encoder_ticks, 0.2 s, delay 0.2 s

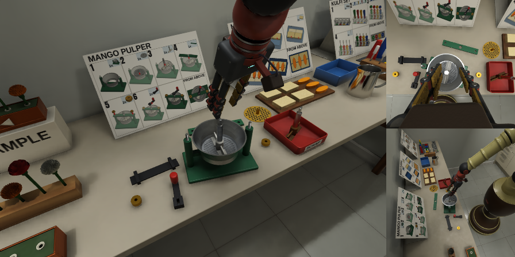R joints 5 0 36 98 6 23 -18, 628 -41 216, 40 0 -92, 13 -99 5, 46. Torso joints 255. Base. Camera 256 168 506, 72 -24 -65, -37 -93 -7
2105,2045,2455,3167,2111,2309,1846,46,255,0,0,2048

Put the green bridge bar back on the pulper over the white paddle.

2126,2258,2371,2933,2083,2529,1492,48,255,0,0,2048
